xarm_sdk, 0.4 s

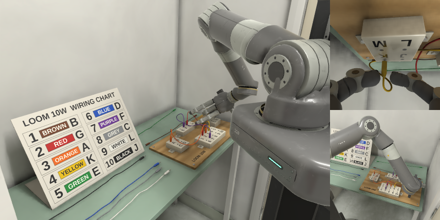R -95 -675 64, 35 -65 -67, 89 45 2, 14, tips 0 -20 157, 30 122 159, 0 18 160, -30 124 157. Base. Camera 464 377 562, -27 -88 -38, -96 29 1
arm.set_servo_cartesian([-95.1, -675.0, 64.2, 178.6, 47.8, 116.1])
arm.set_gripper_position(79)
arm.move_thumb(0.0, -19.7, 157.5)
arm.move_index(30.3, 122.0, 159.3)
arm.move_middle(0.0, 17.8, 159.6)
arm.move_ring(-30.3, 124.2, 157.1)
base.move(0.0, 0.0, 0.0)

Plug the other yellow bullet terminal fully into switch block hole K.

arm.set_servo_cartesian([-95.4, -675.1, 63.8, 178.6, 47.8, 116.1])
arm.set_gripper_position(33)
arm.move_thumb(0.0, -14.8, 157.6)
arm.move_index(30.3, 124.4, 157.7)
arm.move_middle(0.0, 13.4, 159.6)
arm.move_ring(-30.3, 124.5, 156.9)
